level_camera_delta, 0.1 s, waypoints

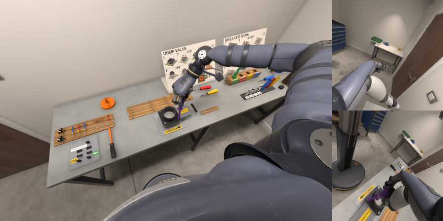R 78 496 373, 0 100 1, -78 1 -63, 20, tips 15 28 124, 24 60 125, 7 66 125, -11 43 56, -22 42 51. L -506 151 99, -65 54 53, 63 0 78, 96, tips 15 12 123, 21 -106 124, 4 -106 125, -13 -107 122, -28 -104 102. Base. Head -22 57. Camera 1613, 0 84 54, 100 0 0

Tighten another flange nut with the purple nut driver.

R502502499500500500485t502524492i497489496m500486494r500500500l501500501 L501499499500500500500 E501499
